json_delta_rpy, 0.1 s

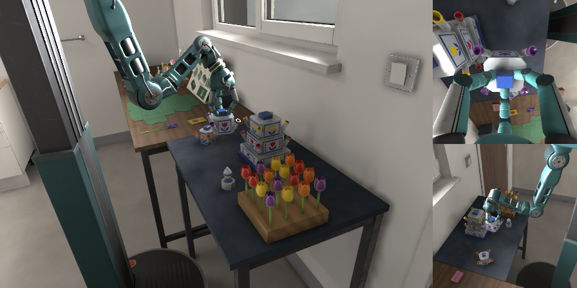R 415 114 218, -3 2 -100, -85 52 3, 29, tips 0 -24 152, 22 13 152, -17 10 152. Base. Camera 186 -881 608, 17 87 -46, 97 -23 -7

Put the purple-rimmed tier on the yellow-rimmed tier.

{"arm": {"position": {"x": 17.0, "y": -4.2, "z": 17.4}, "rotation": {"roll": -0.2, "pitch": -0.2, "yaw": 1.1}, "grip": 0.10}}
